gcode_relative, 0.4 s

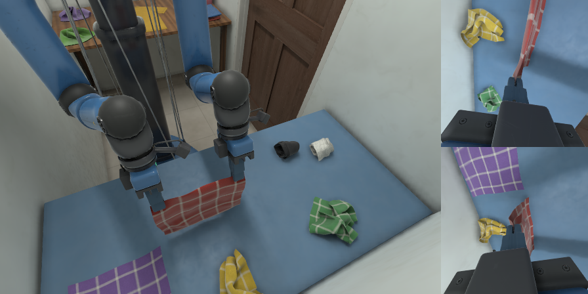R 554 2 964, 34 2 -94, -94 -7 -34, 2. L 541 207 963, 34 2 -94, -94 -7 -34, 2. Base. Camera 786 62 1444, -57 22 -79, 33 94 2

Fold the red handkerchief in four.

T1 G91 G1 X0.0 Y0.0 Z0.0 A0.0 B0.0 C0.0 S0.0
T2 G91 G1 X0.0 Y0.0 Z0.0 A0.0 B0.0 C0.0 S0.0
